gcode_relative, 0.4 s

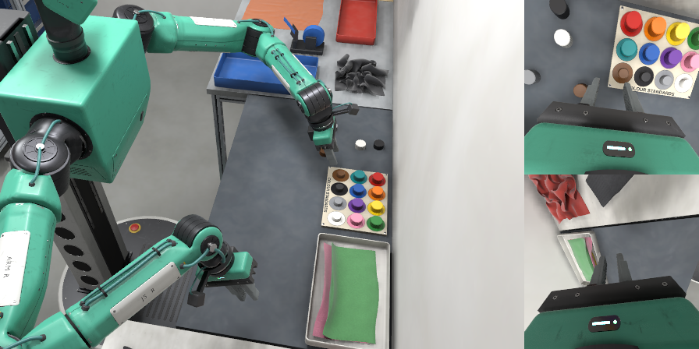R 511 -339 152, 42 1 -91, -91 -1 -42, 20. L 654 184 67, 35 0 -94, 0 -100 0, 44. Base. Camera 637 -817 1092, -13 65 -75, 98 19 0

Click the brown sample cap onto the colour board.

T2 G91 G1 X-20.6 Y47.0 Z-15.5 A-0.2 B0.4 C0.0 S44.4
